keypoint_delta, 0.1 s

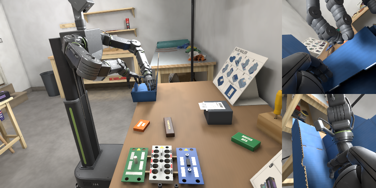R -89 394 1152, 9 99 10, 73 -13 67, 67, tips 13 0 105, 17 80 107, 4 80 105, -11 80 102, -23 82 89. L 15 450 1155, 6 89 -45, -13 45 88, 43, tips 13 -12 105, 18 -67 105, 3 -67 105, -10 -68 102, -23 -69 92. Base. Camera 1360, -4 38 93, 100 10 0

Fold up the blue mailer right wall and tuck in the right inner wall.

R509499473511500502480497517t500503500i500501498m500498500r500498500l500498501 L500501500499501504500497496t500500500i501500500m500499500r500500500l500500500 B500500500
